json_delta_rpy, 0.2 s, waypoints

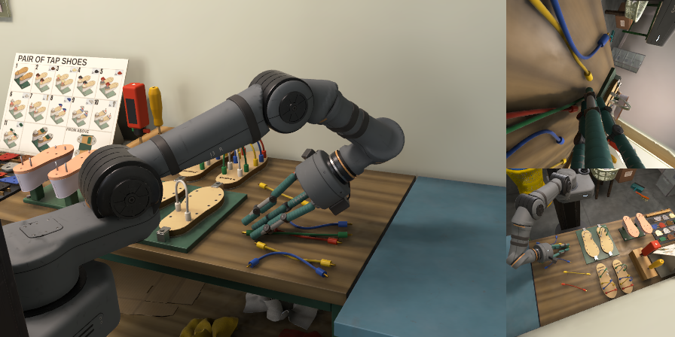R 501 -134 22, -29 76 -58, -91 -4 40, 22. Base. Camera -460 -629 598, 82 42 -39, 43 -90 -6

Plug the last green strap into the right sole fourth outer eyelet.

{"arm": {"position": {"x": 0.2, "y": -0.1, "z": -3.2}, "rotation": {"roll": -0.4, "pitch": 0.2, "yaw": 0.0}, "grip": 0.10}, "base": {"forward": 0.0, "left": 0.1, "turn_left": 0.0}}
